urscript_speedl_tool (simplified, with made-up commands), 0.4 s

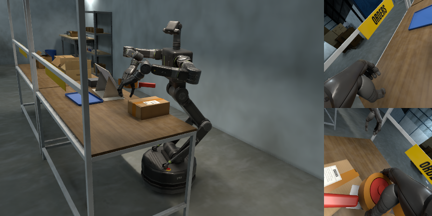R -216 481 1953, 0 100 0, -49 0 -87, 96, tips 16 -15 121, 21 103 123, 4 102 127, -12 102 122, -28 104 103. L -206 471 1600, -8 100 0, 100 9 -2, 39, tips 15 -20 124, 21 -75 125, 4 -74 125, -12 -75 122, -27 -77 109. Base. Camera 1491, 2 32 95, 100 -5 0

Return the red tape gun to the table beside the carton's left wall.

right: speedl(in_tool([-0.006, -0.005, 0.000, 0.00, 0.00, 0.00]), a=5)
right: rq_move(22)
right: set_thumb([0.000, 0.000, 0.000])
right: set_index([0.000, 0.000, 0.000])
right: set_middle([0.000, 0.000, 0.000])
right: set_ring([0.000, 0.000, 0.000])
right: set_little([0.000, 0.000, 0.000])
left: speedl(in_tool([0.007, -0.004, -0.002, 0.00, -0.01, 0.00]), a=5)
left: rq_move(150)
left: set_thumb([0.000, 0.000, 0.000])
left: set_index([0.000, 0.000, 0.000])
left: set_middle([0.000, 0.000, 0.000])
left: set_ring([0.000, 0.000, 0.000])
left: set_little([0.000, 0.000, 0.000])
set_base([0.002, 0.008, 0.019])
